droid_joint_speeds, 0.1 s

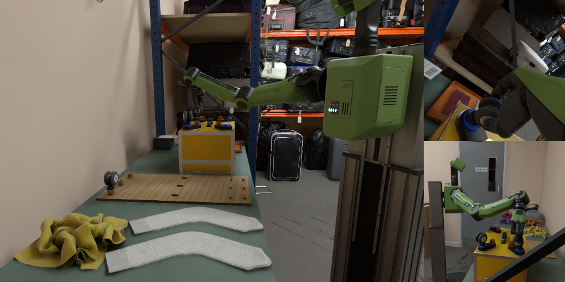R joints 42 72 56 -106 65, 288 -789 272, -17 -14 -98, -51 -84 21, 29, tips 16 25 124, 24 68 125, 11 69 125, -11 43 56. Torso joints 674. Base. Camera 793 569 391, -39 -90 -20, -92 40 0

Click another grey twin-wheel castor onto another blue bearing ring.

[0.00, 0.00, 0.00, 0.00, 0.00, 0.73, -0.010, -0.141, 0.045, 0.010, 0.071, 0.020, 0.021, 0.072, 0.026, 0.000, 0.000, 0.000, 0.000, 0.000, 0.000, 0.00]
